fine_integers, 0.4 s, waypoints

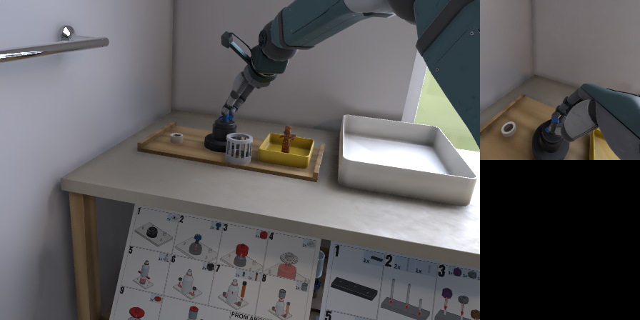R 739 -350 101, 47 23 -85, 43 -90 -1, 7, tips 15 33 124, 21 56 126, 5 55 125. Base. Camera 137 364 334, 57 -74 -36, -77 -64 8
73924,-34972,10086,-28387,-6312,-7931,720,1491,3324,12429,2083,5595,12556,456,5493,12490,0,0,0

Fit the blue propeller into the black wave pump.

73931,-34980,9954,-28418,-6280,-7894,816,1501,3118,12433,2094,5715,12570,456,5693,12490,0,0,0
